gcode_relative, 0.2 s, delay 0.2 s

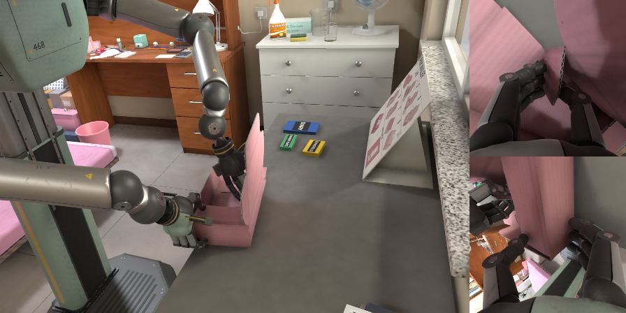R 522 -110 814, 6 67 -74, 5 -74 -67, 67, tips 0 -42 145, 23 41 147, 0 43 146, -23 41 146. L 589 77 782, 35 2 -94, 72 -64 25, 0, tips 0 5 143, 23 -9 146, 0 -11 145, -23 -10 141. Base. Camera 936 -778 1439, -35 80 -49, 93 35 -10

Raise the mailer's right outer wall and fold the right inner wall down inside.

T1 G91 G1 X1.9 Y-5.8 Z3.4 A-5.2 B-1.8 C2.5 S62.2
T2 G91 G1 X0.3 Y0.1 Z-0.3
M100 (base) 0.0 0.1 0.0
